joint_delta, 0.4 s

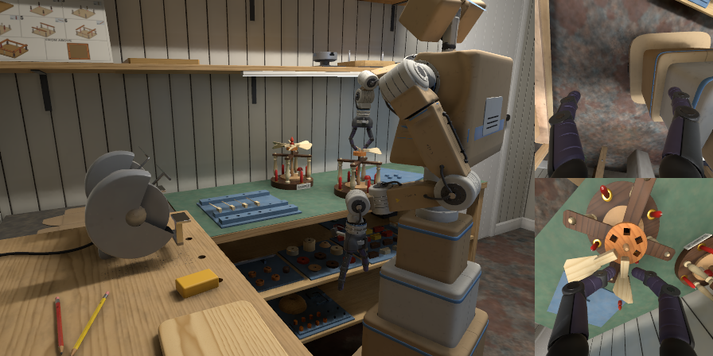R joints 110 31 -120 86 -71 14 113, 459 -306 993, 6 -3 -100, 86 51 4, 23, tips 0 -20 146, 0 19 147. L joints -34 -8 0 115 32 -78 54, 130 290 705, 0 0 -100, 0 -100 0, 126, tips 0 75 146, 0 -74 147. Torso joints 557. Base. Camera -361 1183 1263, 67 -70 -24, -73 -69 -1

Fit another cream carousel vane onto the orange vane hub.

R518493507494482518493501t500500500i500500500 B500500500
